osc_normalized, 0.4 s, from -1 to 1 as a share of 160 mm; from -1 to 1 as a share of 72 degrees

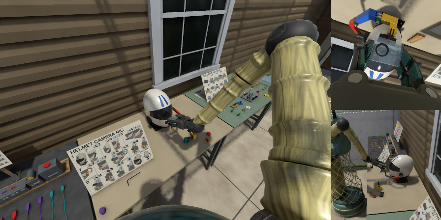R 752 -246 1039, 81 29 -51, -36 93 -3, 66. Base. Head -15 40. Camera 132 -22 1684, 74 -20 -64, -26 -97 0

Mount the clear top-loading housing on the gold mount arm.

[0.005, -0.010, 0.071, 0.013, 0.012, 0.003, -0.04, 0.000, 0.000, 0.000, 0.000, 0.000]
